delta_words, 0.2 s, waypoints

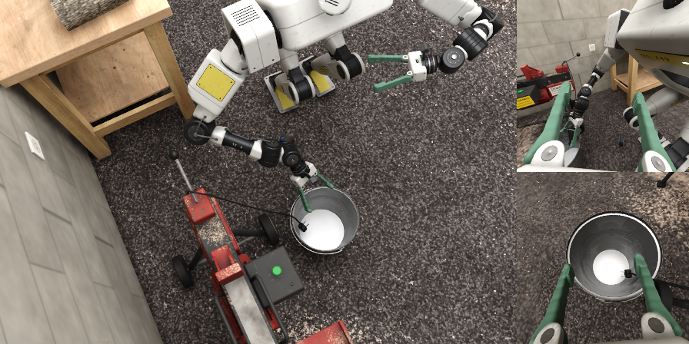R 131 1968 556, 46 76 -46, -68 -4 -74, 121. L 300 1508 855, -99 13 -7, -4 27 96, 124. Camera 2295, -5 95 32, 100 6 0

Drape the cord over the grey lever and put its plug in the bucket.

R up 23 away 13 tipnear 4 tipright 5 open 3 L right 0
